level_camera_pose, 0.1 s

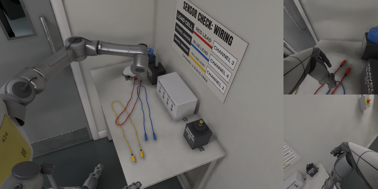R -68 565 238, 41 50 76, 87 5 -50, 104, tips 9 -10 133, 25 112 135, 7 113 135, -11 113 131. L -44 832 957, 24 94 24, 88 -11 -47, 11, tips 17 -31 122, 18 -70 124, 7 -47 80, -11 -44 71. Camera 894, 0 71 70, 100 0 0
R483641310541550576587505450104t500500500i500500500m500500500r500500500 L489708489524594524588489453011t500500500i500500500m500500500r500500500

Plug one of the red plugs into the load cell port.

L488710497519592535592496460011i499500500m500499500
